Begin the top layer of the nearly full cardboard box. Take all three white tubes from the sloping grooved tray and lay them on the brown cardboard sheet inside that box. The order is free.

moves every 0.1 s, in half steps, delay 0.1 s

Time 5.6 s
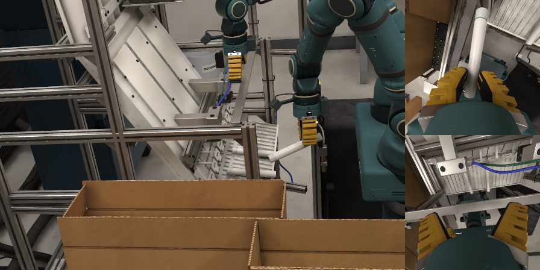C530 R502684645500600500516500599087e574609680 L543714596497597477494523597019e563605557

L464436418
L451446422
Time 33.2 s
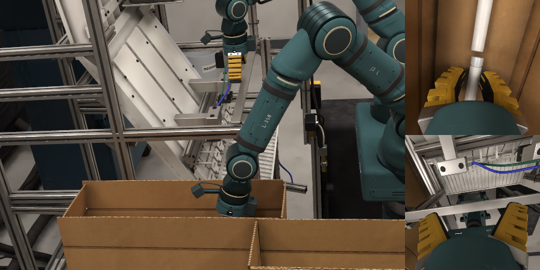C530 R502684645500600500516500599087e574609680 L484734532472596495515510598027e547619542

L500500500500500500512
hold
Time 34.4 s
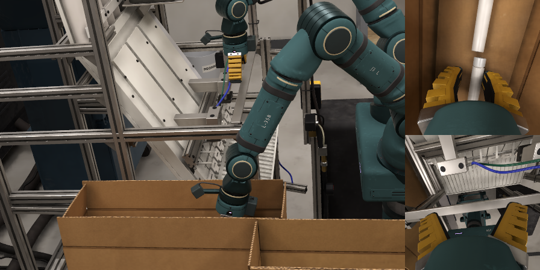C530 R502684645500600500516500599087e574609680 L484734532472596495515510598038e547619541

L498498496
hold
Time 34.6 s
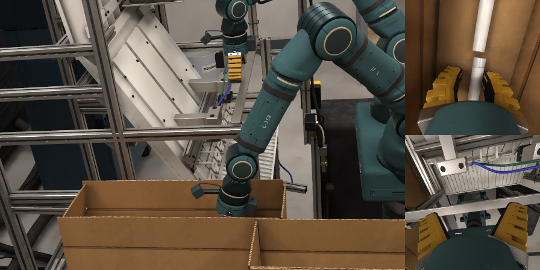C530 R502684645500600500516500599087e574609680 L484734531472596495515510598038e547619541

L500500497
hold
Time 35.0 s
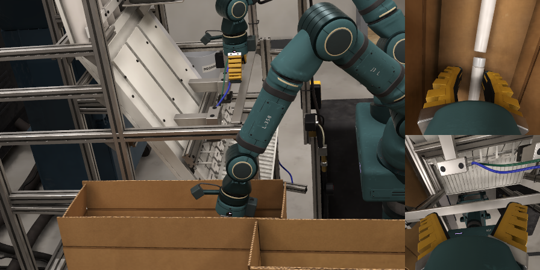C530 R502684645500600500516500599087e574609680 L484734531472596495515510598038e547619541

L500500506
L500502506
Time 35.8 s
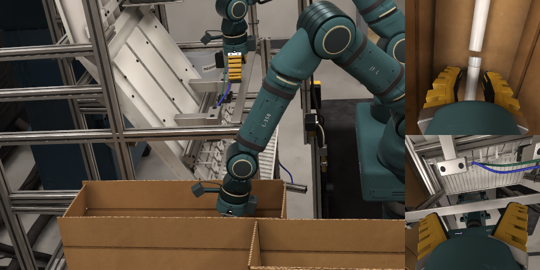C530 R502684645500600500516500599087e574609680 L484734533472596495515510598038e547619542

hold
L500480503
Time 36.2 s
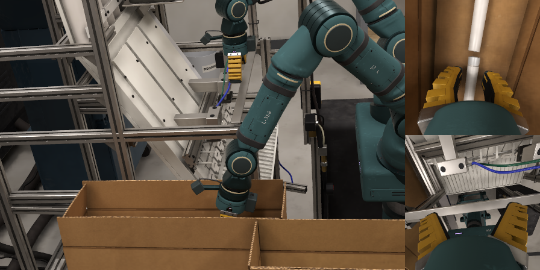C530 R502685645500600500516500599087e574609680 L484731534471596495515510598038e548618542

L498418509
L495408509
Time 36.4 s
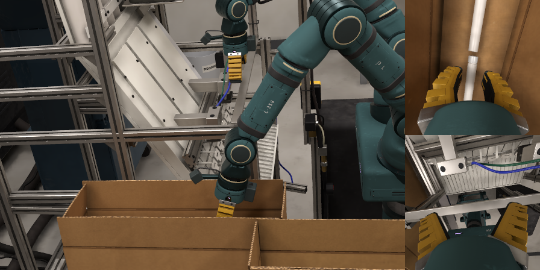C530 R502684645500600500516500599087e574609680 L484724534471596495515510598038e552615543

L495406509500500500520
L495408512
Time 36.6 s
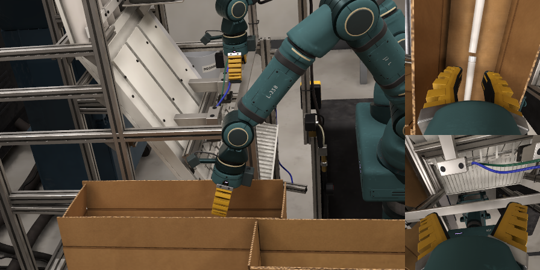C530 R502684645500600500516500599087e574609680 L483713535471596495515510598038e559611543

L495418509500500500540
L495434506500500500537
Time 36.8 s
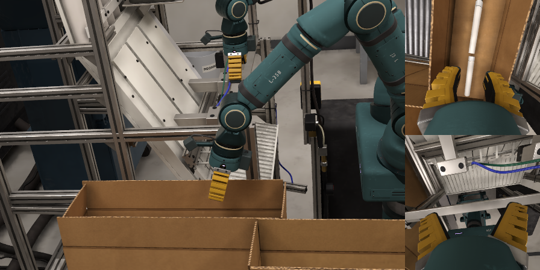C530 R502684645500600500516500599087e574609680 L483703537471596495515510598053e564608542

L496456505
L497476503
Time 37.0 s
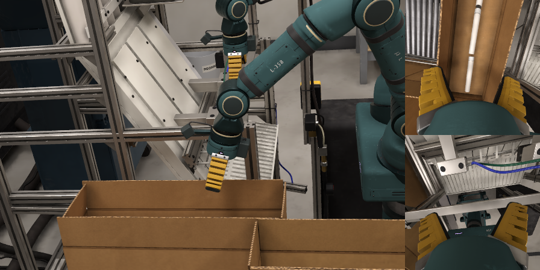C530 R502684645500600500516500599087e574609680 L482696537471596495515510598080e568606542

hold
hold
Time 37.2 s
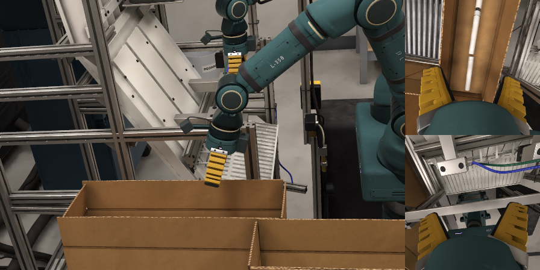C530 R502684645500600500516500599087e574609680 L482695537471596495515510598081e569605542

L500500500
hold
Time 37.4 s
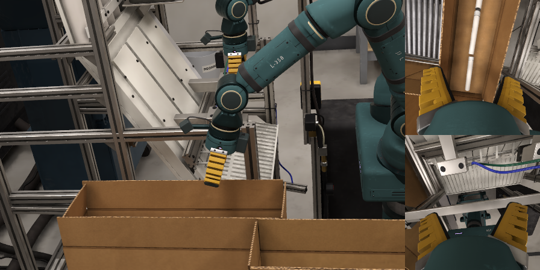C530 R502684645500600500516500599087e574609680 L482695537471596495515510598081e569605542

hold
hold
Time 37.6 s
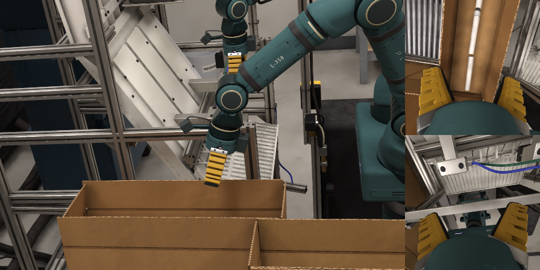C530 R502684645500600500516500599087e574609680 L482695538471596495515510598081e570605542

hold
hold
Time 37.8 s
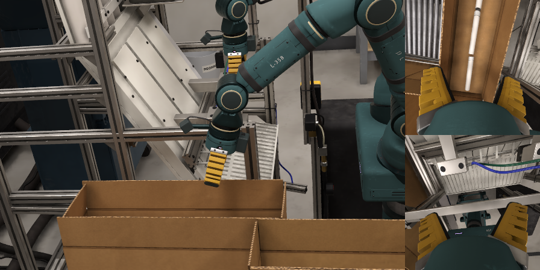C530 R502684645500600500516500599087e574609680 L482695538471596495515510598081e570605542

hold
hold
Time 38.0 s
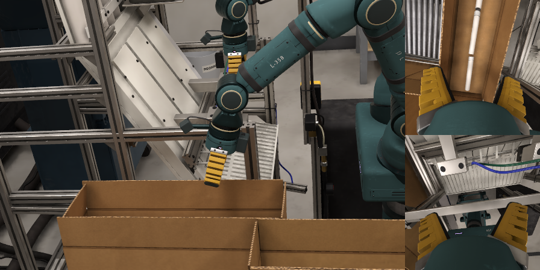C530 R502684645500600500516500599087e574609680 L482695538471596495515510598081e570605542

done
